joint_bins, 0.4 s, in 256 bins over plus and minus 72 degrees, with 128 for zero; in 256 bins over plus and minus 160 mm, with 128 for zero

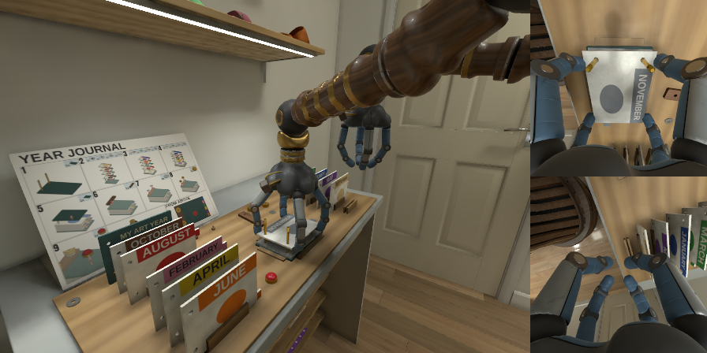R joints 29 -11 -23 105 -4 -95 57, 462 -246 986, 0 0 -100, 45 -89 0, 34, tips 0 -27 179, 26 0 179, 0 27 179, -26 0 179. L joints -23 13 -5 60 1 -73 -107, 551 9 848, 0 0 -100, 70 71 0, 148, tips 0 86 179, 81 -1 179, 2 -81 179, -84 1 179. Torso joints 742. Base. Camera 249 504 1168, 59 -75 -30, -79 -61 -1

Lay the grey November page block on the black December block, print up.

128 128 128 128 128 128 128 44 128 128 128 128 128 128 128 128 128 128 128 128 128 130 128 122 128 133 128 173 128 128 128 128 128 128 128 128 128 128 128 128 128 128 128 128
